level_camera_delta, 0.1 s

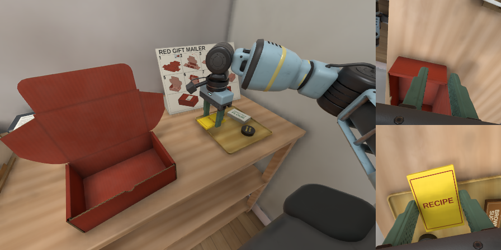R 88 317 426, 0 100 0, -52 -1 86, 58. L -402 218 135, 21 97 14, -55 -1 84, 30. Base. Head -29 39. Camera 1260, 0 63 78, 100 0 0

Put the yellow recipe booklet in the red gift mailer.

R464486460499526500497 L500500500 B500500500
